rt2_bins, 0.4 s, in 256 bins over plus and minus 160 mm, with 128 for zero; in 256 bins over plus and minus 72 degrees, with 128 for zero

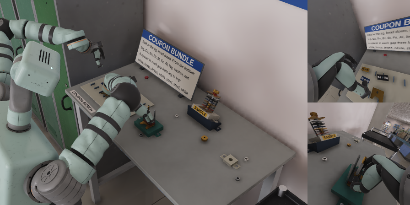R 579 1 36, 43 -4 -90, 0 -100 4, 11, tips 15 22 90, 15 54 91, 5 37 61. L 569 316 149, 29 -24 -93, -61 -79 1, 35, tips 13 -6 93, 12 -72 95, 5 -37 62. Base. Camera -45 -854 937, 48 63 -61, 80 -60 0

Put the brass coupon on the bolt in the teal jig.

0 115 114 164 128 129 136 222 128 127 130 127 131 130 128 128 130 145 146 97 127 126 153 144 128 128 128 128 128 128 128 128 128 128 128 128
